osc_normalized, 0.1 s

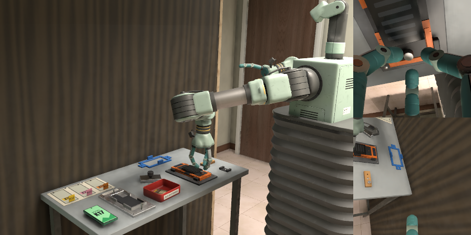R 469 -61 391, 41 85 -32, 91 -39 13, 142, tips 0 -82 147, 71 41 147, -71 41 147. L 417 269 62, -1 -1 -100, 38 -92 1, 26, tips 0 21 146, 18 -10 147, -18 -10 147. Camera -660 1285 648, 75 -61 -25, -63 -78 1

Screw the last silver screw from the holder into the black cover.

[0.000, 0.000, 0.000, 0.000, 0.000, 0.000, -1.00, 0.000, 0.000, 0.000, 0.000, 0.000, 0.000, 0.000, 0.000, 0.000, 0.045, -0.063, 0.020, -0.001, 0.000, 0.307, 0.64, 0.000, 0.000, 0.000, 0.000, 0.000, 0.000, 0.000, 0.000, 0.000]
